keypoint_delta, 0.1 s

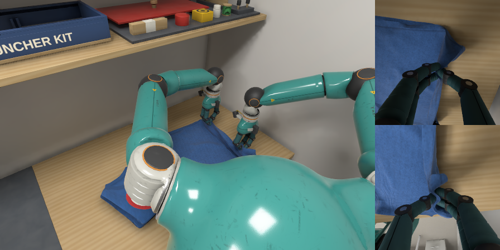R 244 654 648, 0 100 0, 83 0 55, 0, tips 0 -9 144, 12 3 146, -12 3 146. L 123 665 818, 0 100 1, 82 -1 58, 0, tips 0 8 146, 12 -2 146, -12 -4 148. Base. Camera 738, 2 65 76, 100 -3 0

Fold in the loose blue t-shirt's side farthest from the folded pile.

R484505488499500500499500500t500529482i500476485m500477486 L489504493499501498499501498t500468479i500524485m500527484 B500500500
